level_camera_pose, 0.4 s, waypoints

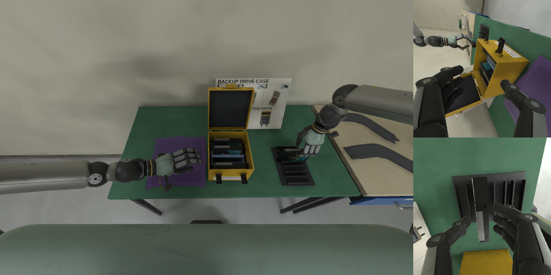R 457 628 372, 1 100 -3, 2 -3 -100, 40, tips 0 -29 145, 23 28 147, 0 28 147, -23 28 147. L -54 548 257, 88 38 29, -36 92 -12, 69, tips 0 44 145, 23 -43 146, 0 -43 147, -23 -43 146. Base. Head 0 55. Camera 1556, 0 82 57, 100 0 0
R614657343501600497502497400040t500500500i500500500m500500500r500500500 L487637314588538529464592488069t500500500i500500500m500500500r500500500 B500500500 E500500

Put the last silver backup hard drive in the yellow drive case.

R614663343501600497501497400040t500499500 L486637314588538529464592488069 E498500
